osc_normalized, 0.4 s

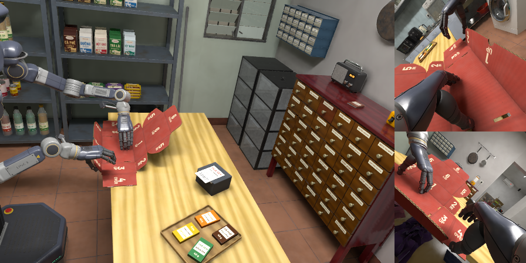R 481 -203 884, 46 7 -88, 86 20 47, 65, tips 15 7 124, 21 87 126, 4 87 126, -13 87 121, -27 90 109. L 566 43 835, 1 -2 -100, -6 100 -2, 96, tips 15 10 123, 21 -106 124, 4 -106 125, -13 -107 122, -28 -104 102. Base. Camera 506 -1276 1727, 28 81 -51, 96 -24 15

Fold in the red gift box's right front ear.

[-0.107, -0.018, -0.137, 0.016, 0.099, -0.005, -0.35, 0.000, 0.000, 0.000, 0.000, 0.000, 0.000, 0.000, 0.000, 0.000, 0.000, 0.000, 0.000, 0.000, 0.000, 0.000, 0.000, 0.000, 0.000, 0.000, 0.000, 0.000, -1.00, 0.000, 0.000, 0.000, 0.000, 0.000, 0.000, 0.005, -0.005, 0.007, 0.000, 0.000, 0.000, 0.000, 0.000, 0.000, 0.000, 0.000, 0.000]
